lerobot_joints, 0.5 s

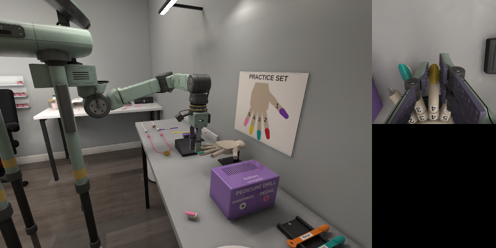R joints 4 105 85 103 74 91 95, 493 -412 103, -1 0 -100, 38 93 0, 15. Torso joints 617. Base. Camera 77 -891 397, 58 76 -30, 80 -60 1
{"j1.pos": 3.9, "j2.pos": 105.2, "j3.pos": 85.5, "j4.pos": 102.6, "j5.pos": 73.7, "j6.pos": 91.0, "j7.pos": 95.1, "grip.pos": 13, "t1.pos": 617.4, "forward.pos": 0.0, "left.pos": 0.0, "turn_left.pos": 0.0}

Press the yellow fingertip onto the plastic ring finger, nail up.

{"j1.pos": 3.8, "j2.pos": 105.5, "j3.pos": 85.3, "j4.pos": 103.3, "j5.pos": 74.0, "j6.pos": 91.0, "j7.pos": 94.4, "grip.pos": 25, "t1.pos": 617.3, "forward.pos": 0.0, "left.pos": 0.0, "turn_left.pos": 0.0}
